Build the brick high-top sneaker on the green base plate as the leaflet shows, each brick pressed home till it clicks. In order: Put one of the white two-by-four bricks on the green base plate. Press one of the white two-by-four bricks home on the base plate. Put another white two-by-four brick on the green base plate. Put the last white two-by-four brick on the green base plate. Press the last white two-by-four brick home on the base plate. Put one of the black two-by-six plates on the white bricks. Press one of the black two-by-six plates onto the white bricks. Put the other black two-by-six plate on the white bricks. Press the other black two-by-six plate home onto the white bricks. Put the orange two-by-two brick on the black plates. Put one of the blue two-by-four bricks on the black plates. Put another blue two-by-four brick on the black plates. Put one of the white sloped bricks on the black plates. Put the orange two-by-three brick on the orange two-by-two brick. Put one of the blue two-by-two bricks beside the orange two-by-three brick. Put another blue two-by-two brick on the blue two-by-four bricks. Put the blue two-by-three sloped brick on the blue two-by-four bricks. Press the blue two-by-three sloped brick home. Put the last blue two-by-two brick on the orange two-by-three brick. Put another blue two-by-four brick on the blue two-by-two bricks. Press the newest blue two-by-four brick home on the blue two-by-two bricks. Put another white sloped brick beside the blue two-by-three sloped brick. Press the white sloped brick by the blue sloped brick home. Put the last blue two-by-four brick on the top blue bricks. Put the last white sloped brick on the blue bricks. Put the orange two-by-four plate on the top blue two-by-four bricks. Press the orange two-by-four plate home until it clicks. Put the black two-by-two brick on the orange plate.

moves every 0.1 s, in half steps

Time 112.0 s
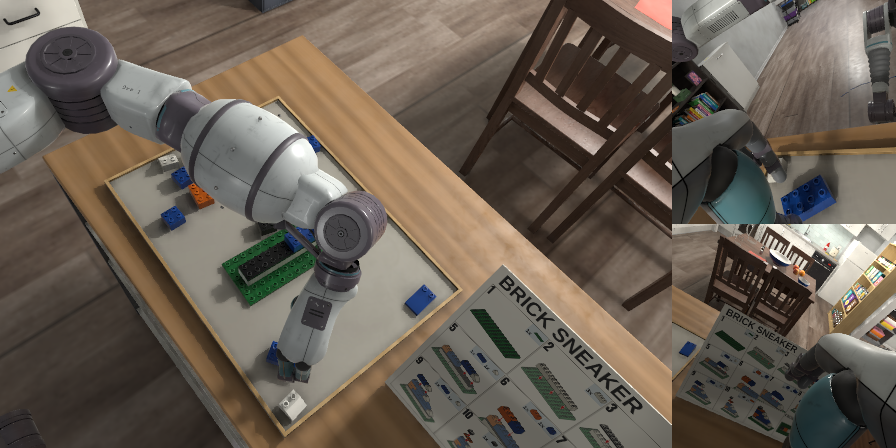C559 R554623246499600500582501557119t521486652i530630654m506630655e505648154 L509699306499600497529503596024t522473653i522411655m509446593e426642386

hold
hold
L486518503
L478532504t500499500i500501500
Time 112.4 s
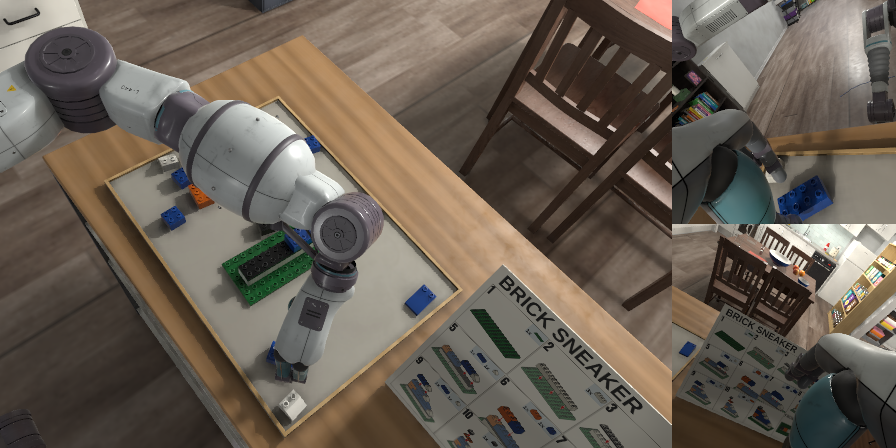C559 R554623246499600500582501557119t521486652i530630654m506630655e505648154 L508701306499600497528503596024t522473653i522411655m509446593e425643387

L482536505t500496500i500504500
L493526503e498508503
L498516499i500504500
Lt500497500i501504500
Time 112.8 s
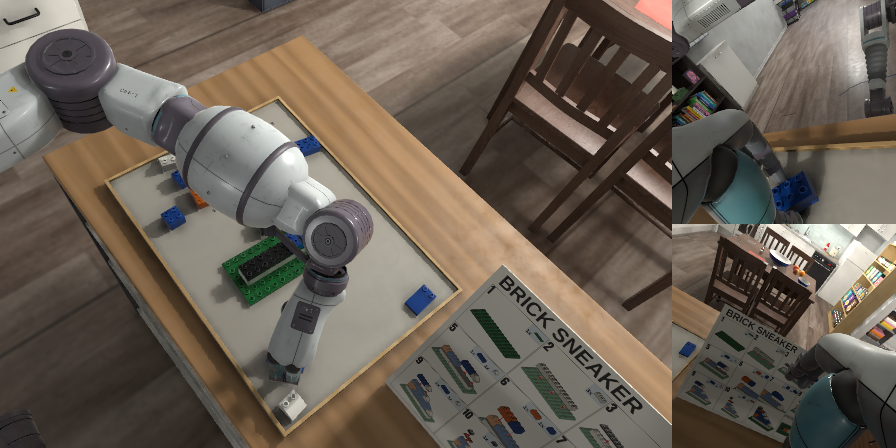C559 R554623246499600500582501557119t521486652i530630654m506630655e505648154 L506706307499600497528503596018t522469653i523415655m509446593e424646389

Li501504500
Li500504500
Lt499497500i500504500
Lt500498500
L500498500t501488498i502512497m500500497
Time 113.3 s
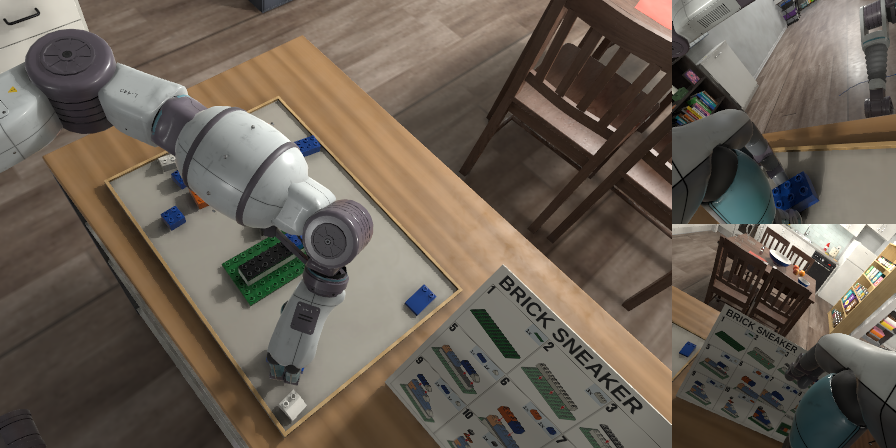C559 R554623246499600500582501557119t521486652i530630654m506630655e505648154 L506706307499600497528503596015t521468653i523419655m509446593e424646389

L500486500t502479494i503520493m500501496
L501474503t502476493i504523492
L497472515500492500500t502474492i504524492m500500496
L492474533500480500500m500500496e465482530
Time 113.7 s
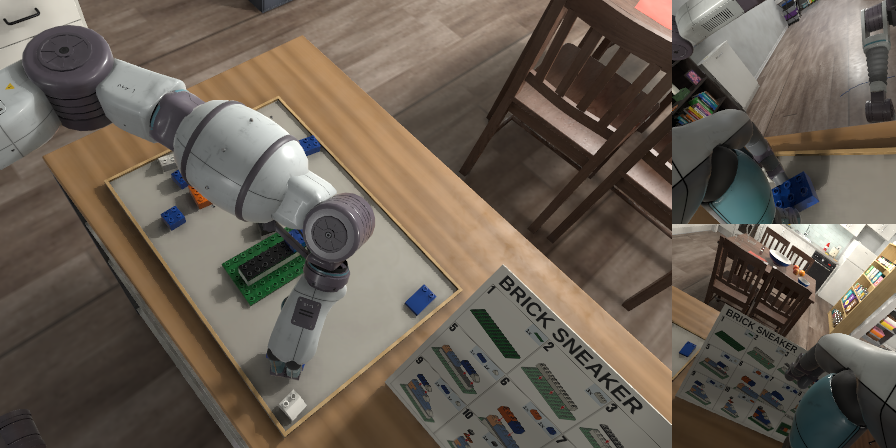C559 R554623246499600500582501557119t521486652i530630654m506630655e505648154 L506702308499600497526503596012t521466653i523420654m509447589e422644390

L486466563498462499500m500500496e435472552
L480458590498444499500m500500496e403468572
L474458613498432499500e378466579
L471462621498426499500t503476493m500500496e371460572
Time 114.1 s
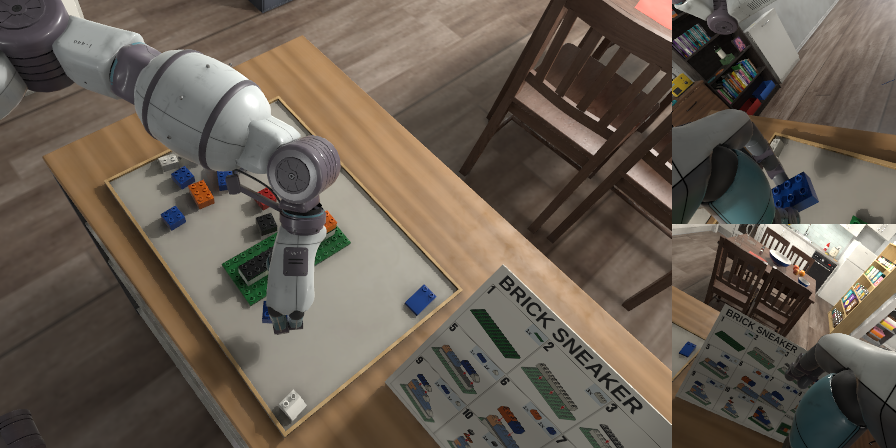C559 R554623246499600500582501557119t521486652i530630654m506630655e505648154 L502694325501600497489503599012t521466653i523420654m509446584e404637403

L471474616497428501500e374464560
L474486606500434500500m500499497e389472545
L482496580500450500500e416484530
L489504551500468500500e447490517
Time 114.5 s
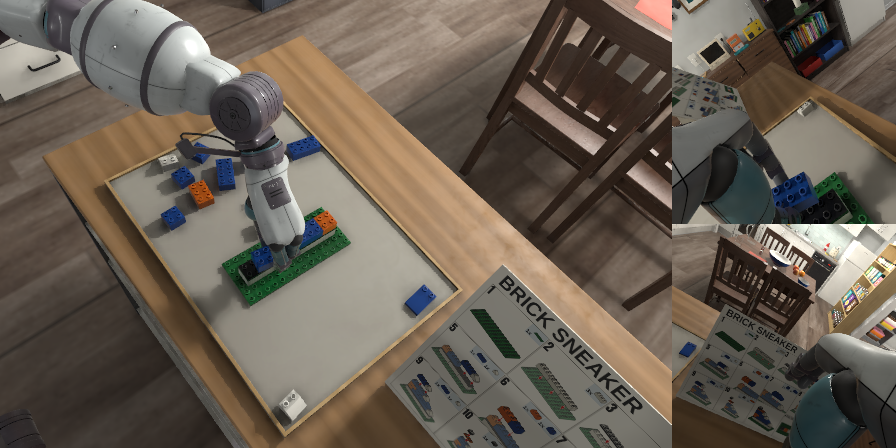C559 R553623246499600500582501557119t521486652i530630654m506630655e505648154 L497690347502600497445503583012t521466653i523420654m509446580e381631413

L497522525500486500500t504475493m500498498e478500507
L503536509501496498500
L503540502
L503526502
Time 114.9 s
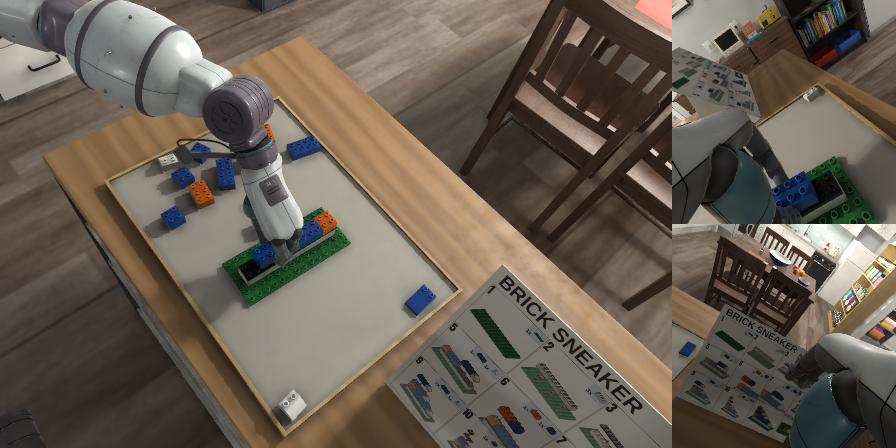C559 R554623246499600500582501557119t521486652i530630654m506630655e505648154 L497697351502600497439503579013t522465653i523420654m509444578e378633414

L500512500
L500508500
hold
hold
L500502500
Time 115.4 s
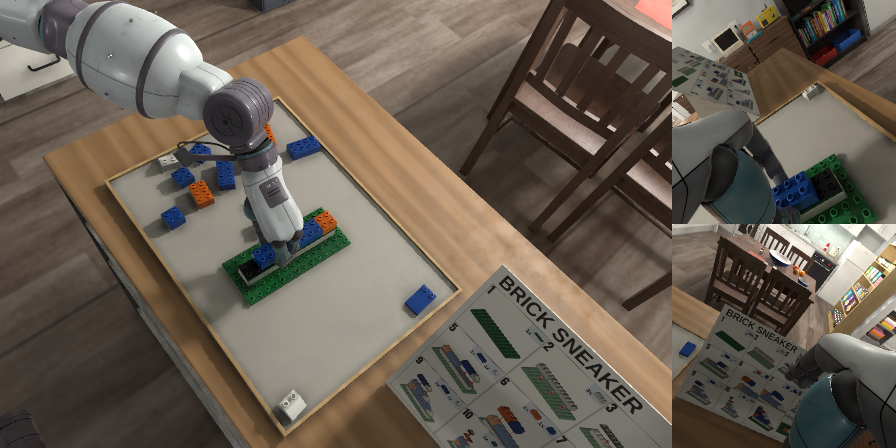C559 R553623246499600500582501557119t521486652i530630654m506630655e505648154 L497697351502600498439503580013t522465653i523420654m509444578e378633414

L500498500t503475492i504525491
L503498502500498500500
L505498503500496500500
L506502502500496500500
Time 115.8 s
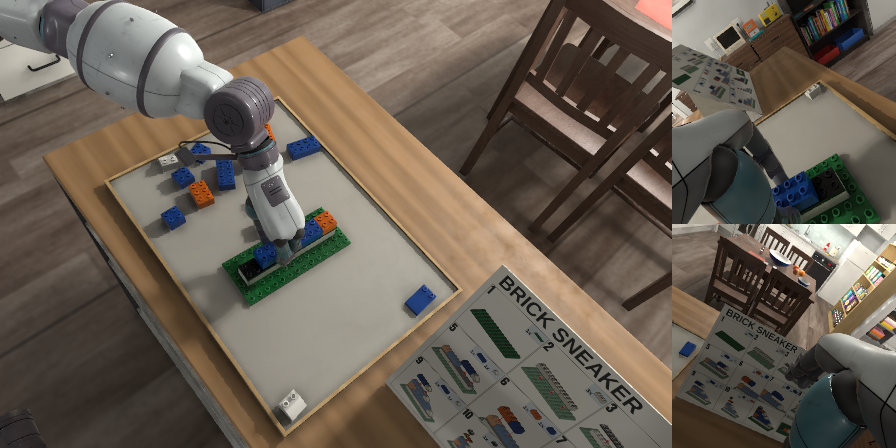C559 R554623246499600500582501557119t521486652i530630654m506630655e505648154 L498697351502600498438503578013t522465653i523420654m509444578e378633414

L503506499
L501506498500496500500
hold
L500504500500502500500
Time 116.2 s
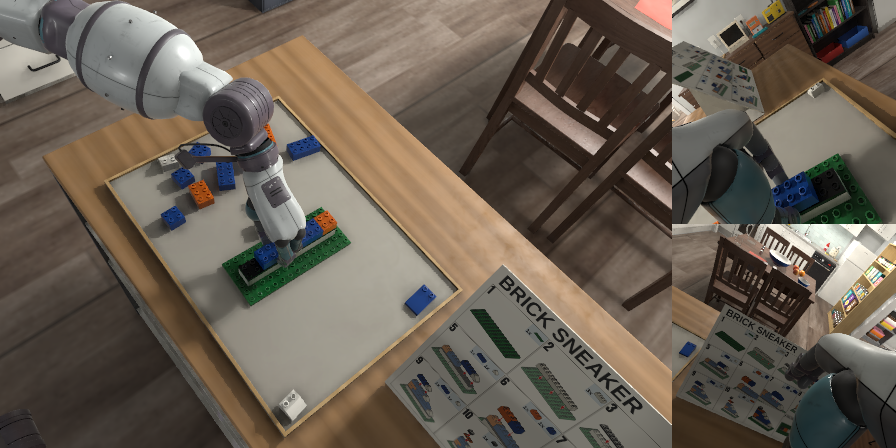C559 R553623246499600500582501557119t521486652i530630654m506630655e505648154 L498697351502600498437503577013t521465653i523420654m509444578e378633414

L499506502500508500500e503502499
L499512502500504500500
L500518500500498500500
L499524502
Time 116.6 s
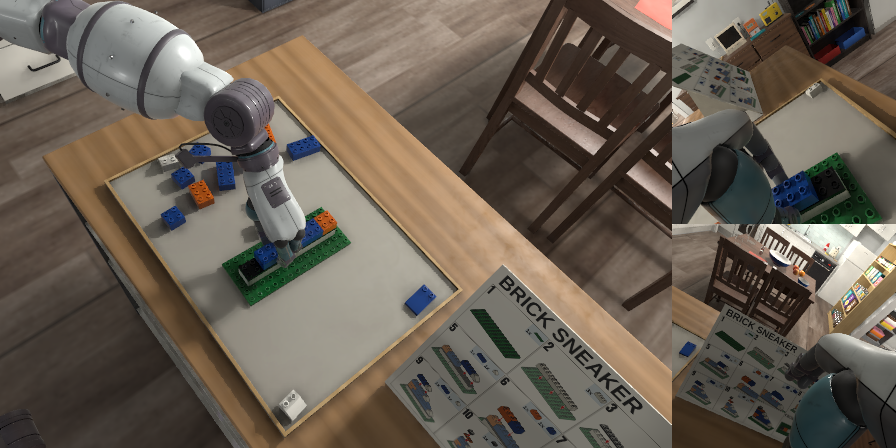C559 R553623246499600500582501557119t521486652i530630654m506630655e505648154 L498698351503600498438504578013t521465653i523420654m509444578e379633414

L498528503
L500530500
L502528497
L501524498
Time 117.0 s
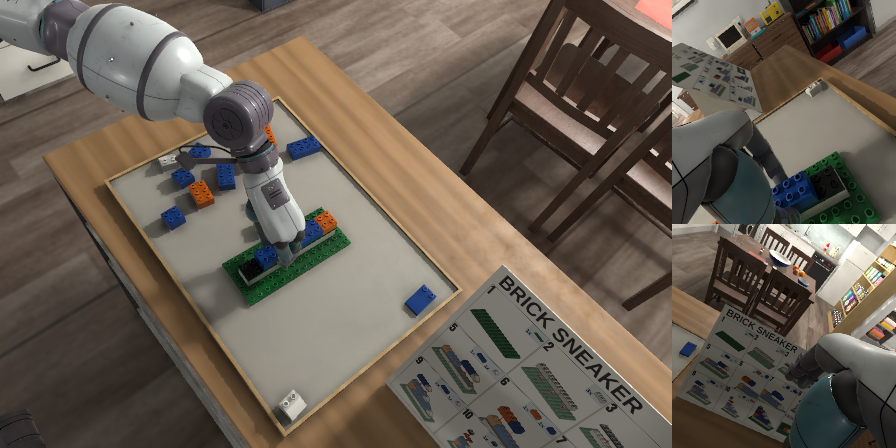C559 R553623246499600500582501557119t521486652i530630654m506630655e505648154 L498699351503600498438504578013t521466652i523420654m509444578e379634414

L500524500
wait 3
L500520500499500502500t501487497i502513497
L500514500t500501500i500501500
L500510500i500499500
L500508500
